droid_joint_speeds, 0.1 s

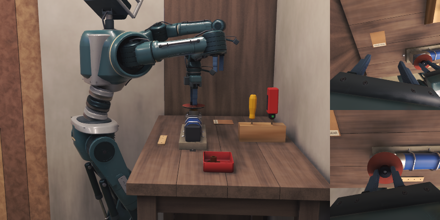R joints 101 37 -105 118 -86 78 -83, 380 -114 149, 0 0 -100, -30 -95 -1, 33. L joints 107 -4 -103 39 112 -94 -10, 582 2 279, 0 -1 -100, -78 -62 0, 78. Torso joints 435. Base. Camera -504 -1701 448, 42 89 -18, 91 -42 0

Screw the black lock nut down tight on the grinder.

[0.08, -0.01, -0.06, -0.02, 0.09, -0.05, 2.06, 0.81, 0.01, 0.00, 0.00, -0.01, 0.00, -0.01, -0.01, 0.29, -0.007, 0.000, 0.000, 0.00]
